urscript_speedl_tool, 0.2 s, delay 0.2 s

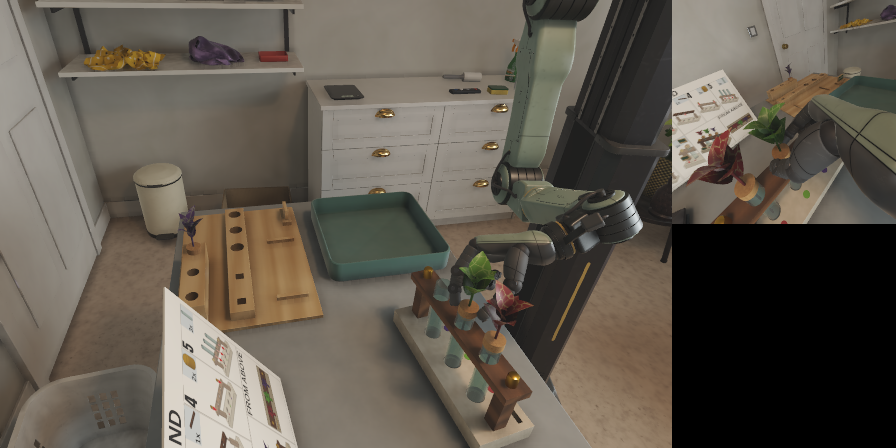R 238 494 511, -49 66 -57, -75 1 66, 17, tips 20 29 149, 21 78 150, 8 52 83, -14 49 74. Base. Camera 671, 2 56 83, 100 -3 0

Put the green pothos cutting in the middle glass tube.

speedl(in_tool([0.000, 0.000, 0.000, 0.00, 0.00, 0.00]), a=5)
rq_move(194)
set_thumb([0.000, -0.027, 0.000])
set_index([-0.005, 0.049, 0.001])
set_middle([0.000, 0.000, 0.015])
set_ring([0.000, -0.006, 0.017])
set_base([0.000, 0.000, 0.00])
